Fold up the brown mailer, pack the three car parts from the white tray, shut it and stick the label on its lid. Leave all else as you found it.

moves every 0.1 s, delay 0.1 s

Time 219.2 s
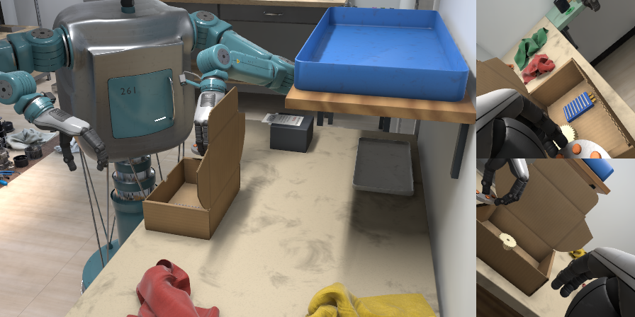C526 R416622498523597491590476465071t515504625i521589626m504590625e313581531 L478628528501600498509502600016t515470624i521439625m504440626e528603604

L485502466498501501500e480497479
L492501481
L499500493499500501500
hold
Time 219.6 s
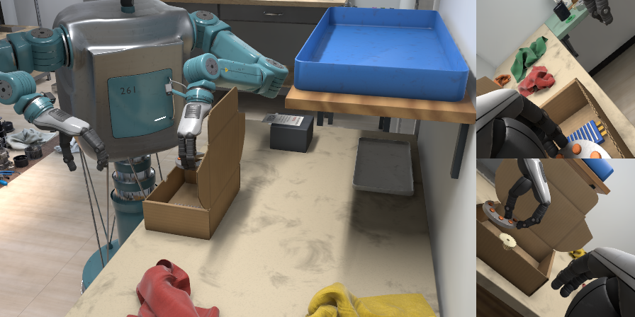C526 R415622498523597491590475465071t515504625i521589626m504590625e313581531 L471629514500600496511504599016t515470624i521439625m504440626e519601594

hold
L500510501
L500522500
L500534500
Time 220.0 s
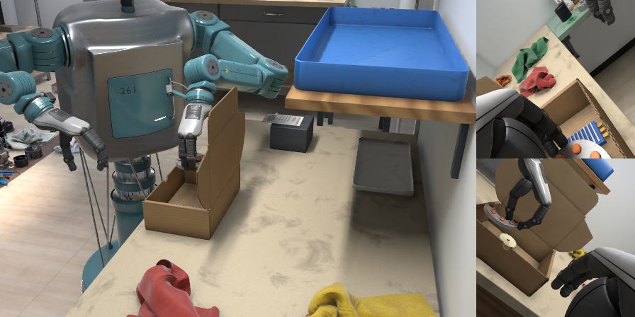C526 R415622498523597491590475465071t515504625i521589626m504590625e313581531 L471630514499600495511505599016t515470624i521439625m504440626e519602594

L500540500
L500537500
L501530500
L502519498
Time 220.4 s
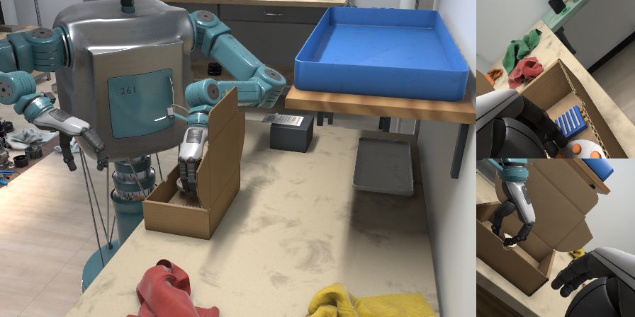C526 R415622498523597491590475465071t515504625i521589626m504590625e313581531 L471645513499600495511505599016t515470624i521439625m504440626e518610597

L503511497
L502505498
hold
hold
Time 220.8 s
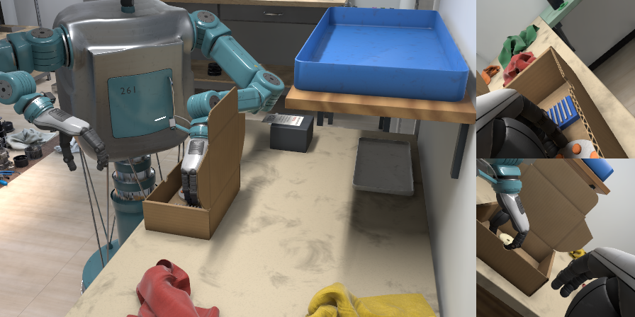C526 R415622498523597491590475465071t515504625i521589626m504590625e313581531 L472651513499600495511505599016t515470624i521439625m504440626e517613598

hold
L500501500t501488497i500507497m500505498
Lt500496499i500503499m500502499
L500500500t500501500i500499500m500499500
L500496500t500501500i500499500m500499500
L499475501t500502500i500498500m500498500e504486495
L498453503t500502500i500498500m500498500e507476492
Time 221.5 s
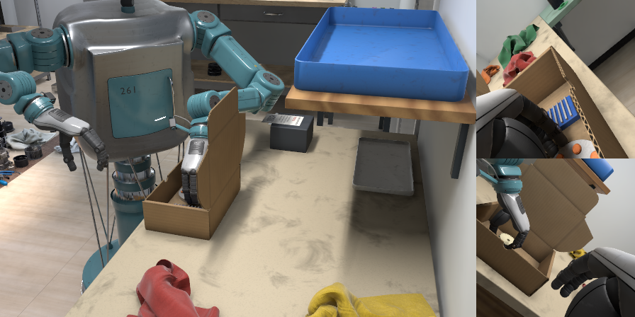C526 R415622498523597491590475465071t515504625i521589626m504590625e313581531 L472650513499600495511505599020t515472624i521437625m504438626e517612598

L499446508499500500500t500505500i500494500m500492500e509474494
L503452515499501500500t500505500i500493500m500492500
L512466529497502501500t500503500
L520479543496503501500
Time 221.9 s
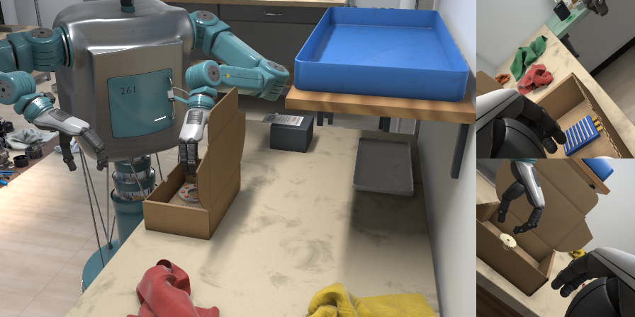C526 R415622498523597491590475465071t515504625i521589626m504590625e313580531 L472630516499600494511506599029t515476624i521432625m504432626e521603597

L525487552495504501500
L525489552495505501500
L521491544496504501500
L515494533497503501500
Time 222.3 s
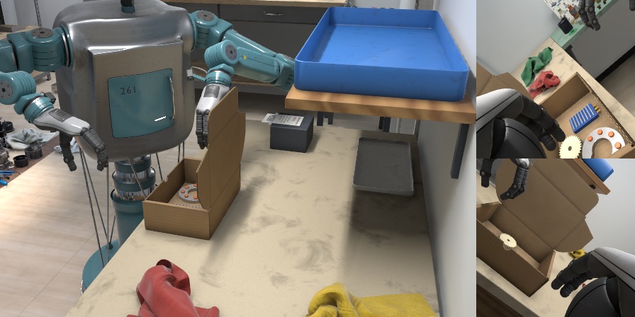C526 R416622498523597491590475465071t515504625i521589626m504590625e313581531 L481623535498599486516514598033t515477624i521429625m504429626e534603615

L508498518
L503499506
hold
hold
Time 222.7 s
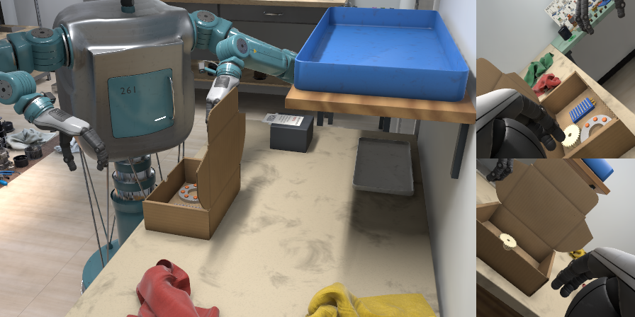C526 R415622498523597491590475465071t515504625i521589626m504590625e313580531 L485621544496598483519517597033t515477624i521429625m504429626e539603626

hold
B499496504
B499488510
B498479517
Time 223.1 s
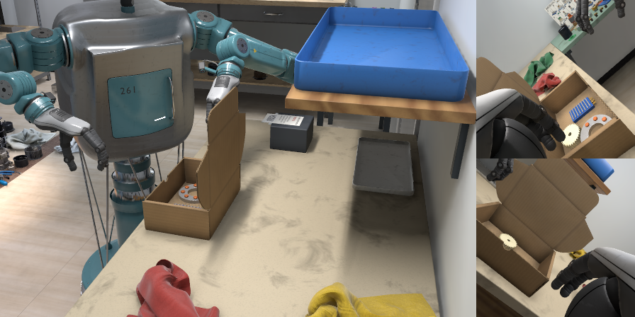C526 R416622498523597492591476466071t515504625i521589626m504590625e313581531 L485621545496599483518517597033t515477624i521429625m504429626e538602626

B497471524
B496463531
B495456537
B495450542
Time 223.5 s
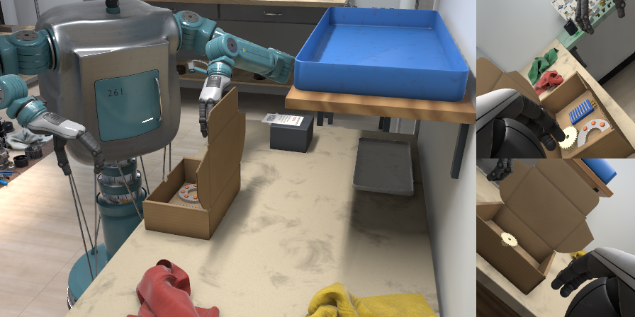C526 R414622493524597493593476473071t515504625i521589626m504590625e310581519 L479621545498599483510517598033t515477624i521429625m504429626e528602629

B495444546
B494440550
B494436554
B495433556
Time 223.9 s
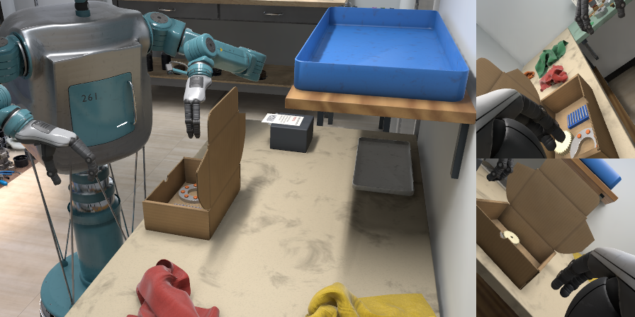C526 R412622483524597497596476487071t515504625i521589626m504590625e306581494 L469621544500599483496517598033t515477624i521429625m504429626e506603635

B495431557
L500501499 B494431558
B494432558
B495433556
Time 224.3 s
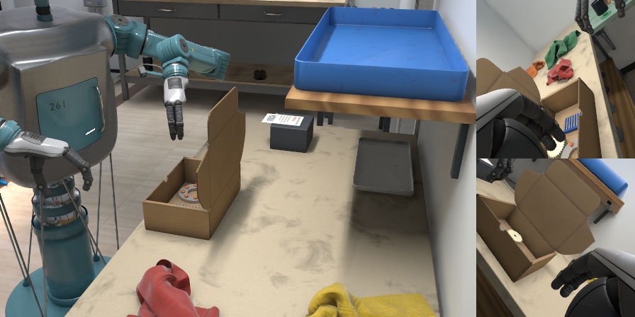C526 R413622471524597501597476504071t515504625i521589626m504590625e306581464 L458621541503599483479517596033t515477624i521429625m504429626e478603637

B495436554
B495439551
B495444547
B495449542
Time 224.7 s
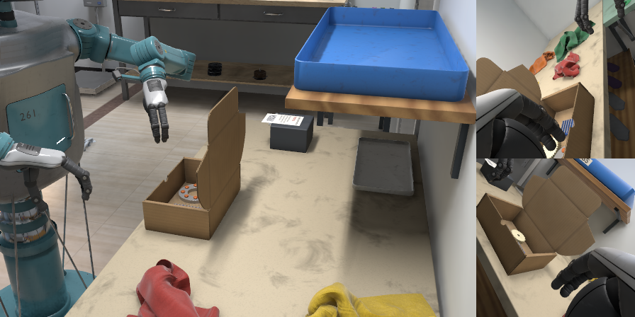C526 R415622460524597505595475520071t515504625i521589626m504590625e310581435 L448621536506599484463517591033t515477624i521429625m504429626e452603634

B495456537
B496463532
B497470525
B497478518
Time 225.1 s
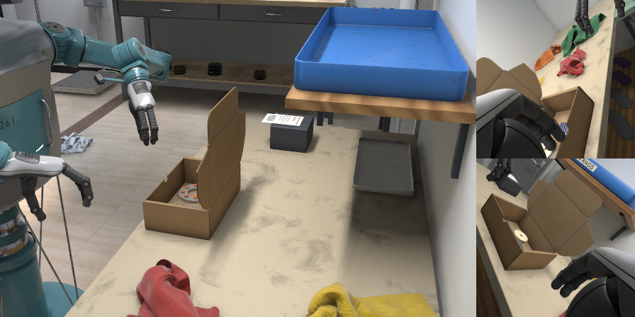C526 R417622453523597508592475530071t515504625i521589626m504590625e317581415 L442621532508599485454517587033t515477624i521429625m504429626e434603630

B498487511
B499495505
hold
hold
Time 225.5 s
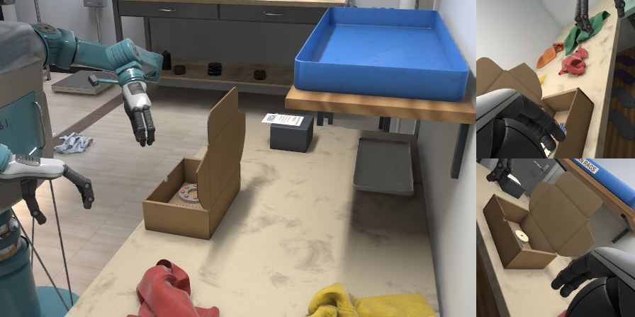C526 R418622451523597509591475533071t515504625i521589626m504590625e319581409 L440621531508599485451517586033t515477624i521429625m504429626e428603628

hold
hold
hold
R510495506501502494500t500496500i500504500m500504500 Lt500497500i500503500m500504500
R520489513501505488500t500493500i500506500m500506500 Lt500494500i500505500m500506500
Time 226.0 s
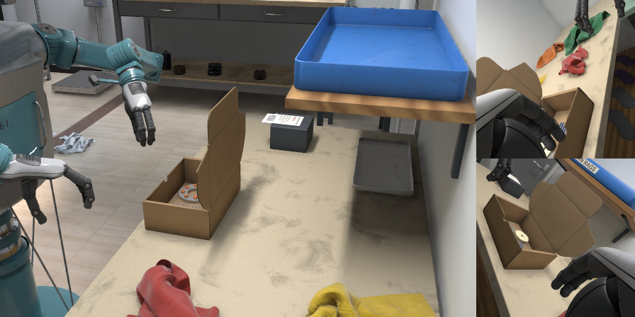C526 R418622451524597509591475532071t515504625i521590626m504590625e319581409 L440621531508599485451517586033t515477624i521429625m504429626e428603628

R530483520502507482500
R537480524503508478500 Lt500497500i500501500m500501500
R541478528503508476500 Li500501500m500501500
R543477528503509474500 Lt500497499i500502499m500502499
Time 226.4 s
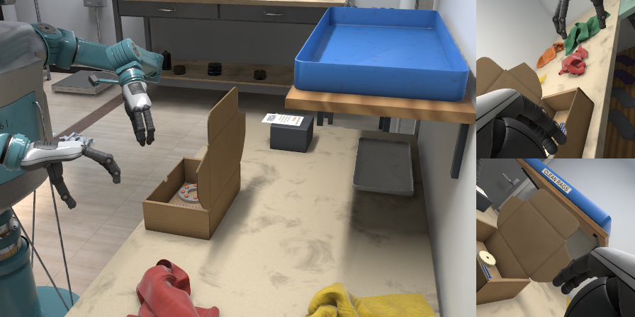C526 R433614460549587508584450522083t515497625i521595626m504596625e327584409 L440621531508599485451517586023t515472624i521434625m504434626e428603628

R544476528503510473500 Lt501493498i500506499m500504499
R544477528503510473500 Lt500500501i500501500m500500499
R544477528503510474500 Lt500502501m500499500
R544478528503510474500
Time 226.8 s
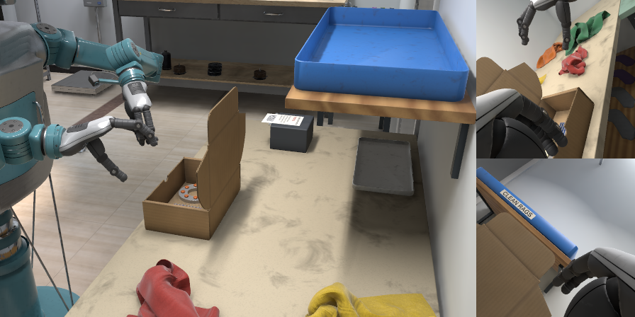C526 R452604472578562503562422509084t515497625i521595626m504596625e346600414 L440621531508599485451517586017t516469624i521437625m504437625e428603628

R542480526503509476500e545541542 L504499502498498501500
R538483523502508479500e539531542 L510498506494495503500
R531487518501506485500e530520534 L523497513488489507500
R522492513501503491500 L534496518481484511500
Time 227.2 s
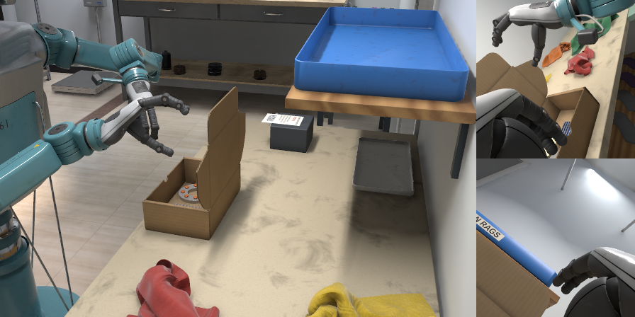C526 R469594483594534495534406499084t515497625i521595626m504596625e365617431 L443620533506598480446520582020t515471625i521436625m504436625e427603630

R516495508500501496500 L543495523476479514500
R513497506 L546494525474477515500
R513497505 L548494526474476515500
R513498505 L548495526473476515500
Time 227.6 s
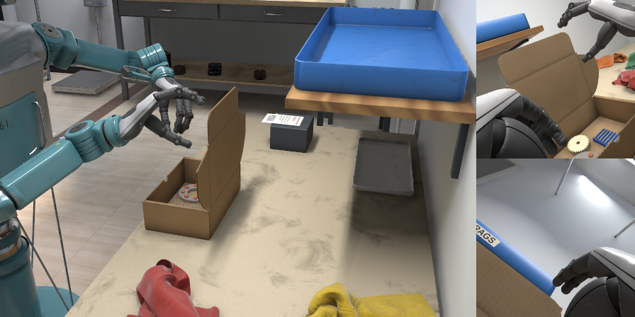C526 R476592486595529494529404498084t515497625i521595626m504596625e372620439 L461617541498585448420530552021t515471625i521436625m504436625e418606643

R512498504 L547495525473476515500
R512498505 L546495525473476515500
R512497505 L545495524474476514500
R512497505 L544496523474476514500
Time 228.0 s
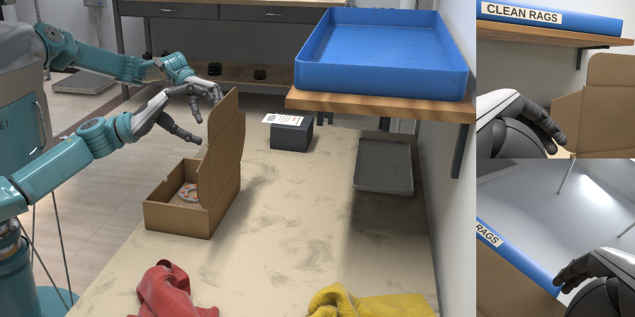C526 R482591488595529494529404498084t515497625i521595626m504596625e376619442 L481614551506558419403522509021t515471625i521436625m504436625e411611647

R510498503 L538497519478479513500
R508499503 L529498514483484510500
L516499507491491505500
hold
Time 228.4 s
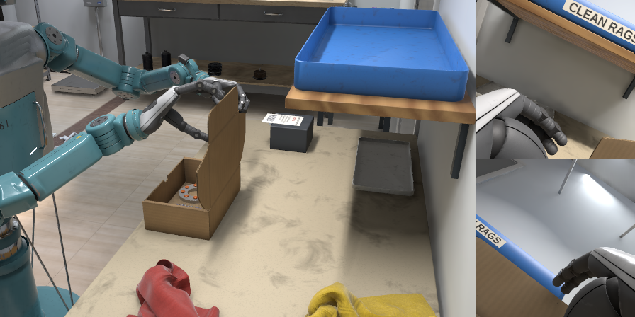C526 R486590490595529494529404498084t515497625i521595626m504596625e379618446 L496612559521535409402504479021t515471625i521436625m504436625e409620643

L500499500500499500500
R500500500
hold
hold
hold
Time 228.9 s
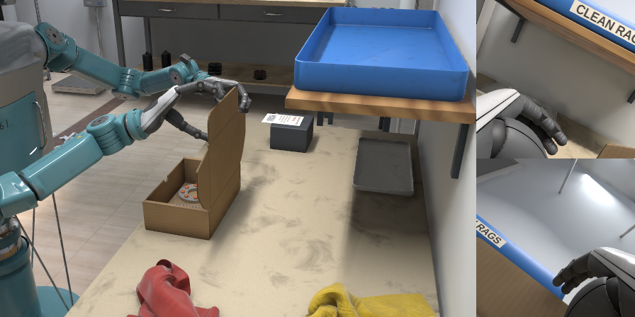C526 R486590490595529494529404498084t515497625i521595626m504596625e380618446 L496612559523534409403503477021t515471625i521436625m504436625e409621642

R500511500e498502500
R499521500
R491521502
R482515505
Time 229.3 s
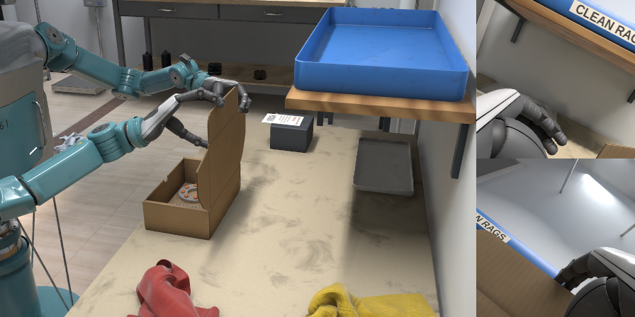C526 R485596490595529494529404498085t515497625i521598625m504596625e379619446 L496612559523534409403503477021t515471625i521436625m504436625e409621641

R478516507
R480519506i500493501 L501501500
R483524505i500489502e487511498
R487530504i500485503e487511499
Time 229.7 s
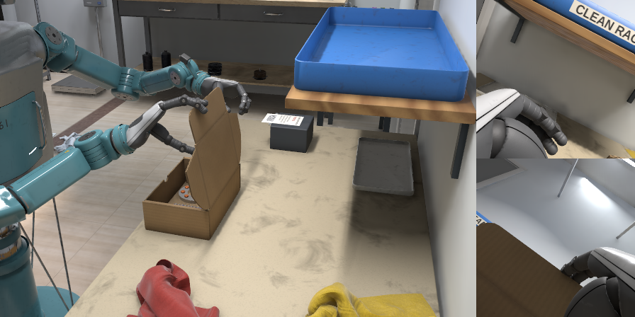C526 R476600493596528494528404498090t515497625i521607622m504598625e373624445 L496612559523534409403504477021t515471625i521436625m504436625e409621641

R492536502i500481504m500497500e488513502
R498541500i500476506m500494501e489513504
R503537499i499478504m500494500e493511505
R503529500i499485502m500495501e496507506
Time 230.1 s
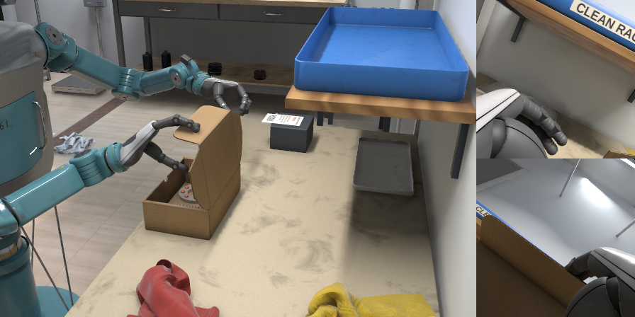C526 R472611494596528494528404498086t515497625i522598625m504599625e368629445 L497612559522534409403503477021t515471625i521436625m504436625e409621641

R503522499m500494501
hold
R502505499
Ri500496501
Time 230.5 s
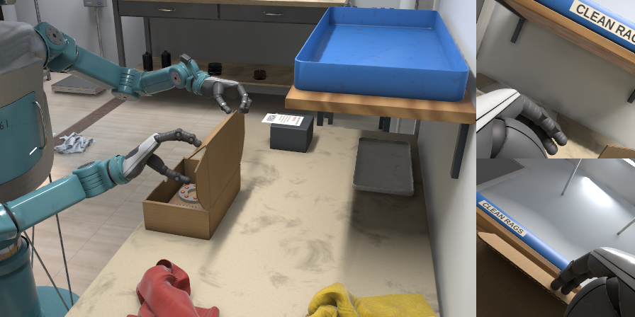C526 R473618494596528494528404498079t515497625i521588626m504595626e367631447 L496612559523534409403503477021t515471625i521436625m504436625e409621641

Ri500499500
R500502498501500501500t500501499i500502499m500499499
R494501489508499501500t500507500i500506499m500500499
R487500477517497501500t500511500i500506499m500501500
